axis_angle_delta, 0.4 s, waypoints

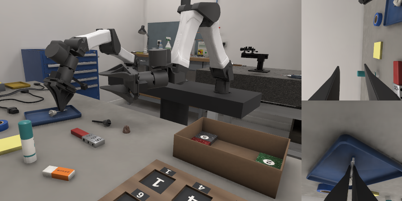R 634 -66 821, 52 18 -84, -35 94 -1, 5. L 582 140 952, 92 -39 -8, -15 -15 -98, 42. Camera 933 671 1067, -71 -65 -28, -68 73 2

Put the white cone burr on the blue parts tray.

right position: 0.0 0.0 -0.1; gripper: 2.0
left position: 0.0 0.0 0.0; rotation: 0.11 0.99 0.01 0.1
